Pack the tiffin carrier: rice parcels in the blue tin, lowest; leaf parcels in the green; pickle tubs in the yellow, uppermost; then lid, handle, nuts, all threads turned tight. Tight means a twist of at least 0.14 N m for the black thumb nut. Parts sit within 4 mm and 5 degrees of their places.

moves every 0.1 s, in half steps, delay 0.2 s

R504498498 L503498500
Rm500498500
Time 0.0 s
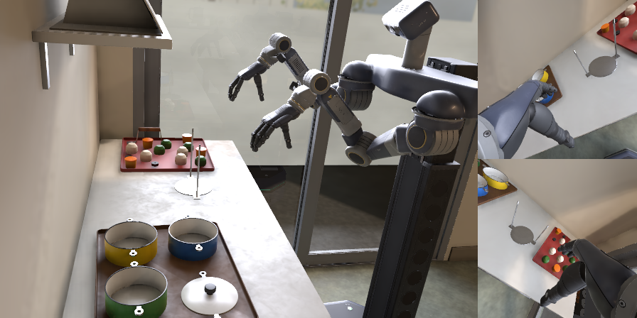C522 R518601662500600500404500473096t515488623i521606624m504606625r487607622l472604602e590602701 L537615574500600500596500527096t515512623i521394624m504394625r487393622l472396602e615618593

Ri498500500m500481499r500489501l500498501
R501498498i496500500m500456485r500458494l502476507 L502500497
Ri495500500m502446462r502437467l506446496
Rm502460457r503451448l507440468
Ri498500500m502484470l505463455
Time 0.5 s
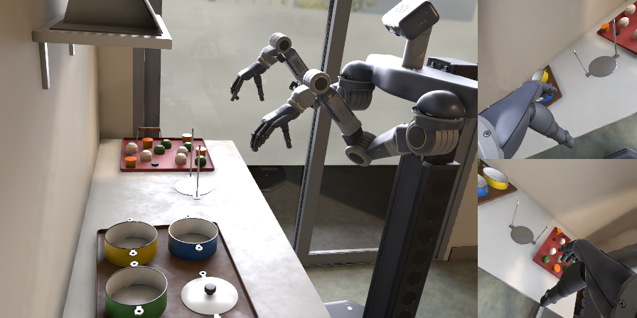C522 R518601662500600500404500473085t515488623i518605624m504571616r487575620l473588608e590602701 L537615574500600500596500527096t515512623i521394624m504394625r487393622l472396602e615618593

Rl501490466
Rm500499494l500500486
Rm500500496r500500498l500502495
Rm500500497r500501496l500501497
L500496497500500503500
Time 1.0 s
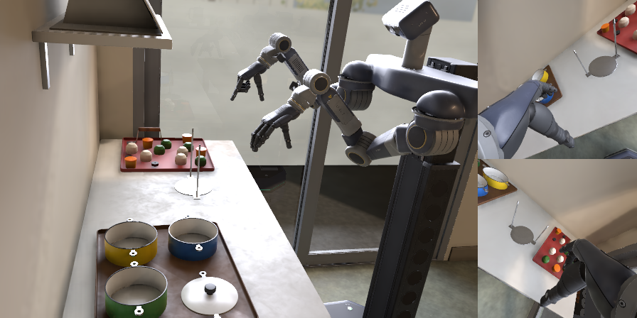C522 R518601662500600500404500473072t515488623i515605624m506544577r490540570l478538562e590601701 L537615574500600500596500527096t515512623i521394624m504394625r487393622l472396602e615618593

Rr500500498 L493490492502498504500
Rr500500499 L488486486501498506500e481500492
L482482481501498508500e474504488
L476478476503496510500e471502485
L472472471503496512500e465500483
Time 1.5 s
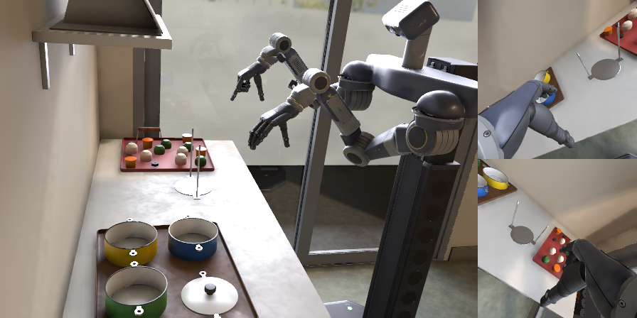C522 R518601662500600500404500473072t515488623i515606624m506544575r490540566l478539560e590602701 L534613573497600500596503528096t515512623i521394624m504394625r487393622l472396602e613618592

L469468465503496515500e462502478
L465462460502496517500e455502473
L463458453501494518500e452502468
L462454451501494521500e451504462
L462450445500494523500e449506455
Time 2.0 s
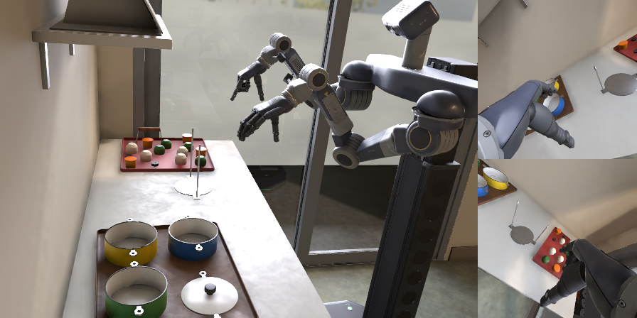C522 R518601662500600500404500473072t515488623i515606624m506544575r490540566l478539560e590601701 L524604564484599502594515532096t515512623i521394624m504394625r487393622l472396602e603618587

L462448438498494522500e445502450
L466446433496494522500e446502443
L468446430494496524500e447504434
L471446427493496522500e450506428
L476446423490494523500e453504420
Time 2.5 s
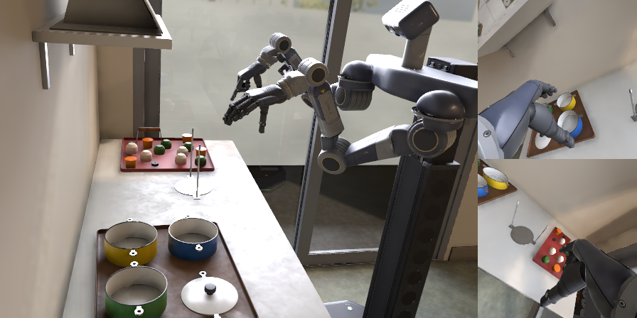C522 R518601662500600500404500473072t515488623i515606624m506544575r490540566l478539560e590602701 L513590547464593498587534536096t515512623i521394624m504394625r487393622l472396602e588619574

L479446423488494521500e459504415
L483450421488496519500e464502409
L487454422487498517500e471502404
L491462420485498516500e480504398
L496468421483496512500e488504395
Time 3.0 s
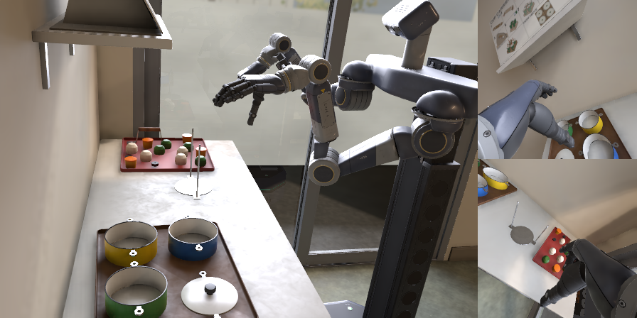C522 R518601662500600500404500473072t515488623i515606624m506544575r490540566l478539560e590602701 L505575526447584487577554535096t515512623i521394624m504394625r487393622l472396602e576619551

L499474423483496509500e497502394
L502482423485498506500e505502395
L503490424485500503500e514502397
L507496429486500502500e524500397
L509504433490502500500e532500400
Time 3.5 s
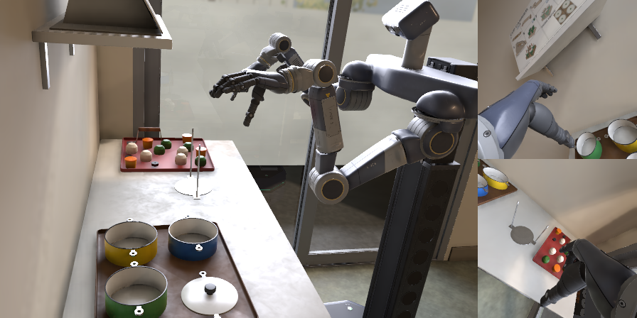C522 R518601662500600500404500473072t515488623i515606624m506544575r490540566l478539560e590602701 L503568504441576473571565527096t515512623i521394624m504394625r487393622l472396602e573620522

L511512437494504498500e541500405
L514520440496504495500e547498410
L517526442498504493500e552498416
L521532443499504492500e557498423
L524538443503502490500e561496428
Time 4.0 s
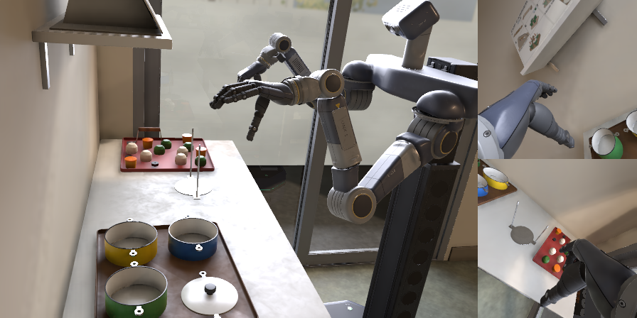C522 R518601662500600500404500473072t515488623i515606624m506544575r490540566l478539560e590602701 L505572487443575468573565521096t515512623i521394624m504394625r487393622l472396602e583620495

L527542445506502489500e565496436
L530544448506502489500e566498445
L534546450507500488500e564498453
L536546454510498487500e562496459
L536546457511498489500e563496465
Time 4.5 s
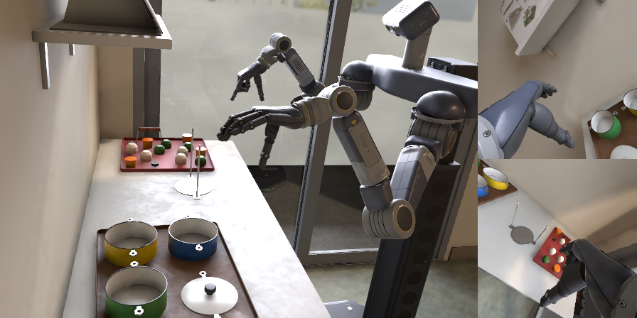C522 R518601662500600500404500473072t515488623i515606624m506544575r490540566l478539560e590602701 L512584472450582471580556521096t515512623i521394624m504394625r487393622l472396602e600619476

L535544461510498490500e562496469
L534540466510498490500e554496476
L535536471512498491500e546498483
L532534475511498493500e544498486
L530530478511498493500e539498489
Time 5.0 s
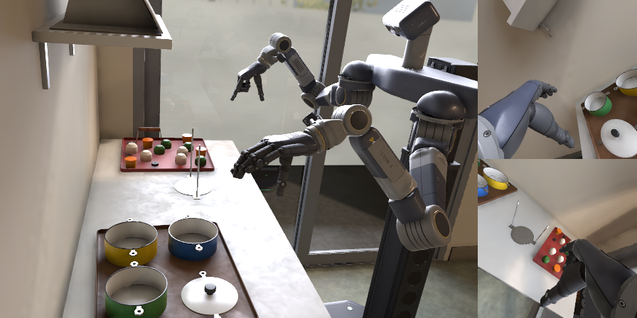C522 R518601661500600500404500473072t515488623i515606624m506544575r490540566l478539560e590602701 L522596461459589479585545527096t515512623i521394624m504394625r487393622l472396602e617618467

L525522481509498495500e532496492
L521518486506498495500e525496494
L517514491505498496500e518498496
L512510494e512500497
hold
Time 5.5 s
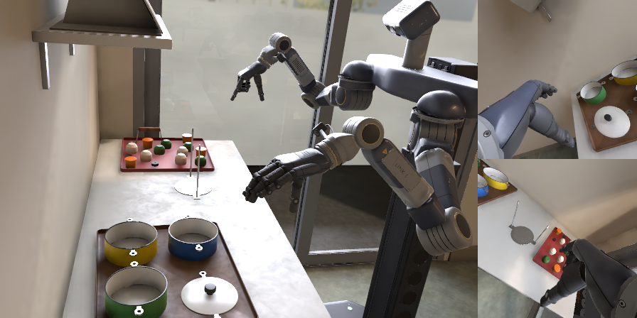C522 R518601661500600500404500473072t515488623i515606624m506544575r490540566l478539560e590602701 L528603456465592486586538533096t515512623i521394624m504394625r487393622l472396602e627618464

L504500498
hold
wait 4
L504498501
hold
hold
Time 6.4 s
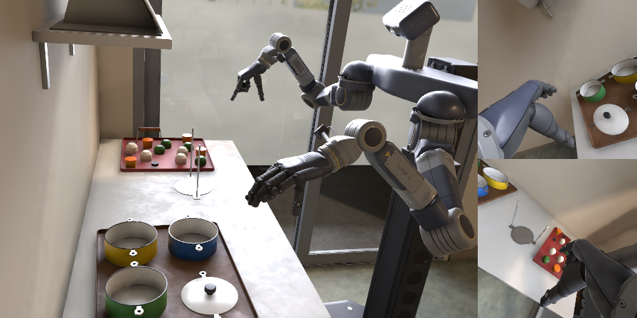C522 R518601661500600500404500473072t515488623i515606624m506544575r490540566l478539560e590602701 L529605456465593486586538533096t515512623i521394624m504394625r487393622l472396602e629618464

hold
R503496500 L502496501
R503488500e500488500 L502486501e498486499
R503472500e500474500 L503472500e498470499
R504458501e497460500 L503458500e497460500
R503448500e494452501 L503448500e494452498
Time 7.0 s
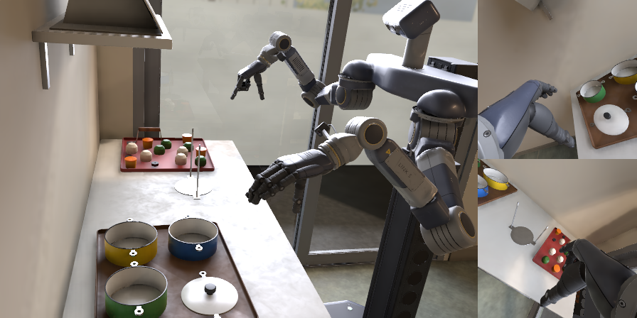C522 R518599661500600500404500473072t515488623i515606624m506544575r490540566l478539560e590601702 L529602456465593486586538533096t515512623i521394624m504394625r487393622l472396602e629617464

R502450501e496454499 L503450500e494452498
R502458501e498460499 L503458500e497458500
R503460500e498460499 L502460501e497458500
R503460500e500460500 L502460501e498460499
R503462500e500464500 L503462500e500462500
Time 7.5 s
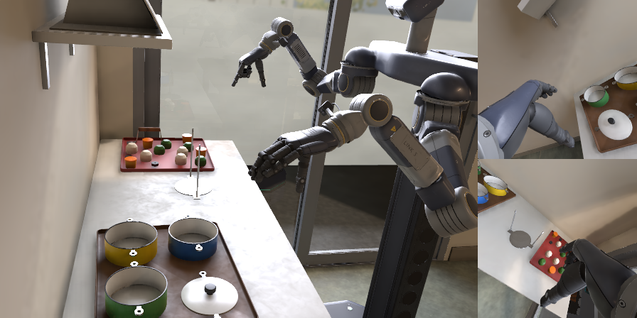C522 R518586662500600500404500473072t515488623i515606624m506544575r490540566l478539560e590589702 L529590456465593486587538533096t515512623i521394624m504394625r487393622l472396602e628605464

R503460500e498462499 L503460500e497460500
R503460500e498460499 L503458500e497460500
R502466501e501464498 L503466500e500464503
R502480501e504478498 L503482500e502476504
R503494500
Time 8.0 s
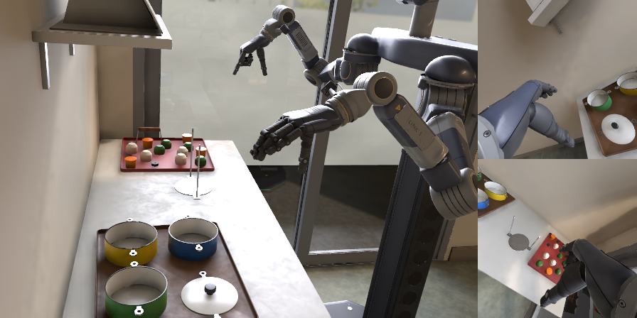C522 R518576661500600500404500473072t515488623i515606624m506544575r490540566l478539560e590578702 L529579456465593486586538533096t515512623i521394624m504394625r487393622l472396602e628594464

hold
hold
hold
hold
B500498500
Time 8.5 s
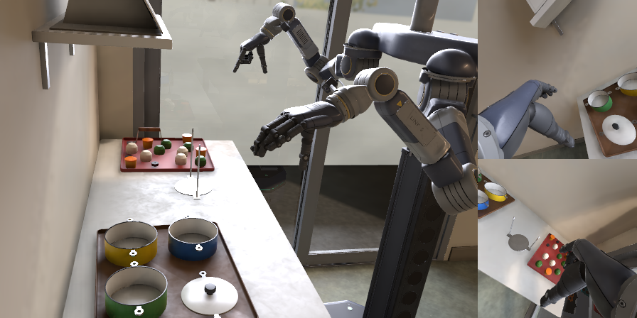C522 R518574661500600500404500473072t515488623i515606624m506544575r490540566l478539560e590575701 L529578456465593486586538533096t515512623i521394624m504394625r487393622l472396602e629591464

B502491501
B504480501
B505470502
B506461502
B508453502
B510447503
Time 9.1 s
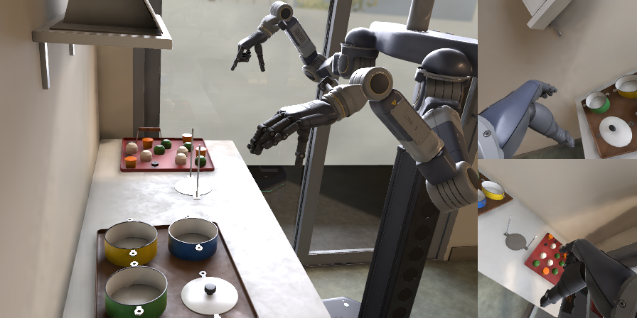C522 R515574667500600501404500473072t515488623i515606624m506544575r490540566l478539560e586575708 L527578461465593487586538534096t515512623i521394624m504394625r487393622l472396602e626591471

B510442504
B511439504
B511438503
B511438503
B510439504
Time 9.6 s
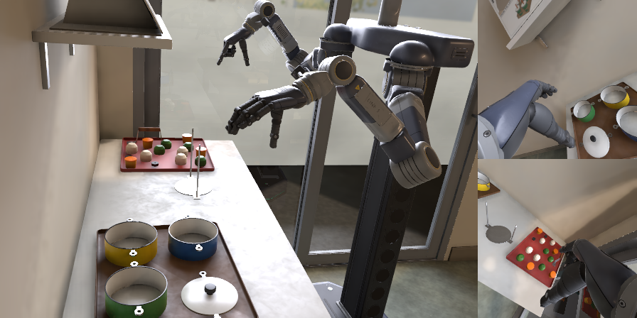C522 R500574694500600500404500472072t515488623i515606624m506544575r490540566l478539560e572575735 L515578488465593486586538535096t515512623i521394624m504394625r487393622l472396602e614591498

B510443504
B509449503
B508456502
L505500494 B506464502
B505473502
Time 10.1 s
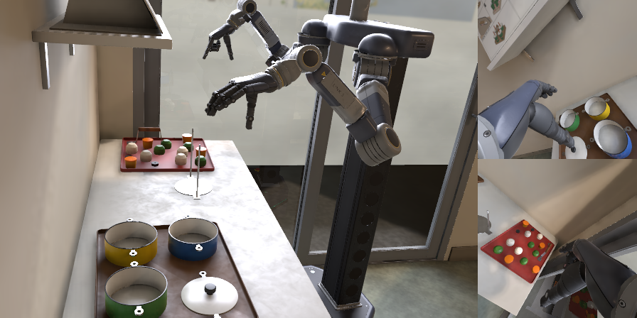C522 R484574722500600500404500470072t515488623i515606624m506544575r490540566l478539560e556575764 L502577517465593485586538536096t515512623i521394624m504394625r487393622l472396602e601591527

B503482501
hold
hold
hold
hold
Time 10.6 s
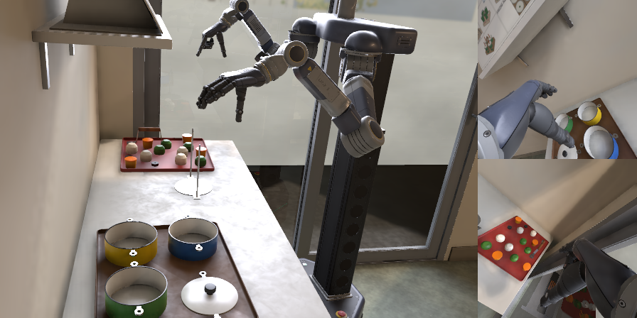C522 R478574733500600500405500470072t515488623i515606624m506544575r490540566l478539560e549575775 L496577528465593485585538536096t515512623i521394624m504394625r487393622l472396602e596591539

hold
hold
hold
hold
hold
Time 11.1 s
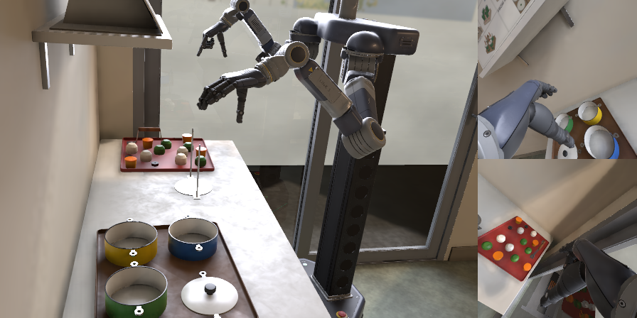C522 R478574732500600500405500470072t515488623i515606624m506544575r490540566l478539560e549575775 L497578528465593485585538536096t515512623i521394624m504394625r487393622l472396602e596591539

R498502486502498501500t500503501i500497501 L503510500500498500500t500497501i500503501m500503500r500503500l500502501
R492512474502496504500t500511502i500489502 L500526500500496500500t500489501i500511501m500512500r500512500l500509504
R487536462502492504500t500511501i500489501 L500554500500494500500t500488501i500511501m500512500r500512500
R484558452504488505500t500512500i500487500 L500578500500492500500t500488500i500511500m500512500r500512500
R480574444504488508500t500510500i500489500 L499596502500492500500t500489500i500511500m500512500r500512500l501508503e521560542
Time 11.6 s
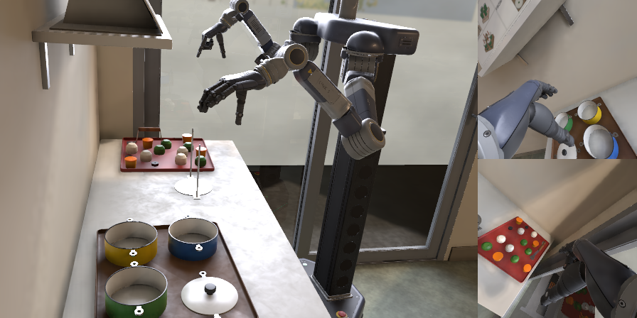C522 R477575730499600501405499469065t515492624i515601625m506544575r490540566l478539560e548576774 L497580528466593485585538537093t515508624i521399626m504398625r488398622l472399604e596593540

R480582441504488508500t500511500i500495500 L500604500500490500500t500488500i500511500m500512500r500512500l501515503e523562548
R481584440504486508500t500506500i500495500 L502608501500490500500t500487500i500511500m500512500r500512500l500519502e521562554
R481586442504486508500t500504500i500496500 L500608503499490502500t500489500i500511500m500512500r500512500l500514501e519558558
R480586444504486508500t500499500i500499500 L500606500499490502500t500490500i500512500m500512500r500512500l500512500e516554558
R482588445505486509500t500505500i500495500m500500499r500500499l501500499e501546473 L499606502500490500500t500491500i500512500m500511500r500511500l500505500e512548560
